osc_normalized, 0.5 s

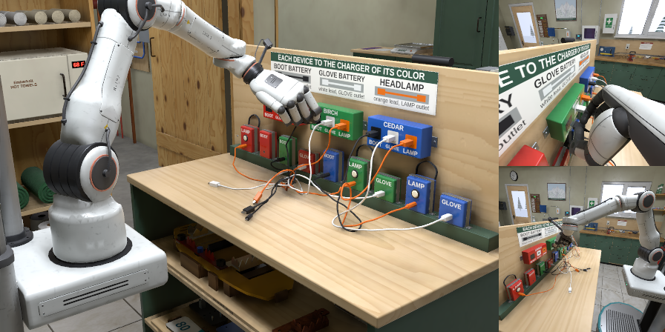R 738 86 197, 55 -4 -84, 2 -100 6, 3, tips 29 49 154, 25 82 158, 9 64 88, -14 61 79, -31 60 72. Base. Camera -312 -1111 570, 55 78 -30, 81 -58 -2

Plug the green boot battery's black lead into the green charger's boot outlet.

[0.025, 0.009, 0.011, 0.172, 0.032, 0.066, 1.00, -0.007, -0.001, 0.006, 0.000, 0.000, 0.000, 0.000, 0.000, 0.000, 0.000, 0.000, 0.000, 0.000, 0.000, 0.000, 0.000, 0.000, 0.000]
